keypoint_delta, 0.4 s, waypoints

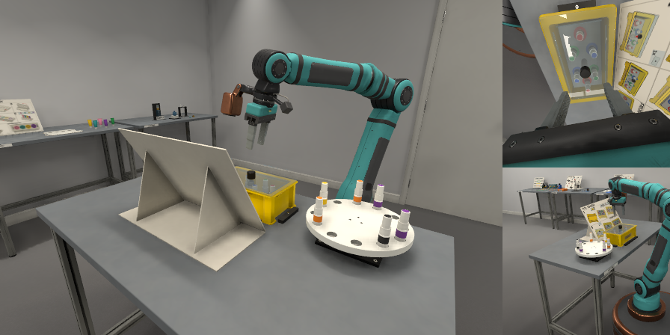R 14 172 772, -18 98 10, -51 0 -86, 60. Camera 386, 0 31 95, 100 0 0

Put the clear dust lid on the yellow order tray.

R512474493501501501501501501
